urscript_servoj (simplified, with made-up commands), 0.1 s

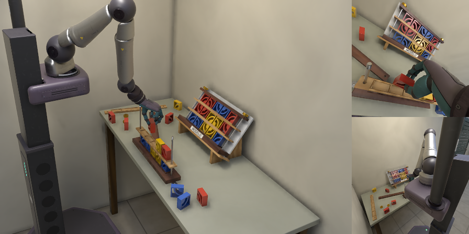R joints 54 57 18 128 -5 -39 -25, 397 -183 172, 3 -1 -100, 94 -33 3, 18, tips 15 30 124, 24 63 126, 7 64 125, -10 43 56, -22 41 51. Torso joints 888. Base. Camera -374 -1467 960, 51 73 -45, 83 -56 4
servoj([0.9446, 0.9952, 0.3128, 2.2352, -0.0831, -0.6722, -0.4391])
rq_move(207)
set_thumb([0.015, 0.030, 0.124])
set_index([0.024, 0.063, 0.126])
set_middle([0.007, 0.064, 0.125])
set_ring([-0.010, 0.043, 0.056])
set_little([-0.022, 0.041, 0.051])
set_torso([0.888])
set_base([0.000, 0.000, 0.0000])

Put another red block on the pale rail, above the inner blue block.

servoj([1.0754, 1.0521, 0.3152, 2.1918, -0.3707, -0.5990, -0.4635])
rq_move(247)
set_thumb([0.016, 0.040, 0.121])
set_index([0.023, 0.057, 0.124])
set_middle([0.006, 0.060, 0.123])
set_little([-0.021, 0.041, 0.051])
